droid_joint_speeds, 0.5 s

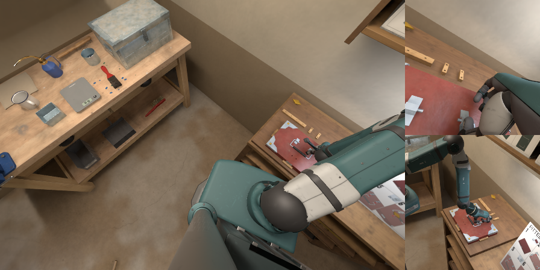R joints 35 59 121 -39 10, 458 -254 55, 10 5 -99, 73 -68 4, 20, tips 17 22 104, 17 72 107, 7 43 74. Torso joints 822. Camera -13 198 907, 33 15 -93, 41 -91 0

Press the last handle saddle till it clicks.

[-0.17, -0.15, 0.02, 0.13, 0.01, 0.72, -0.001, -0.008, 0.004, 0.001, 0.004, 0.000, 0.000, 0.000, 0.000, 0.000]
